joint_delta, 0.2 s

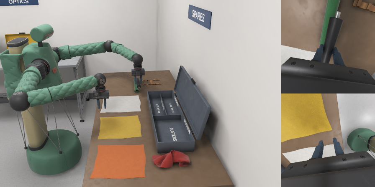R joints 92 84 -88 117 92 -93 -59, 614 -541 878, 0 0 -100, -100 -3 0, 32. L joints 97 10 -95 73 97 -88 -25, 880 -127 888, 0 0 -100, 100 4 0, 31. Torso joints 506. Base. Camera 849 -2092 1686, 2 91 -42, 100 -3 -2

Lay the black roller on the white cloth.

L501483503524502501540469 B500500500
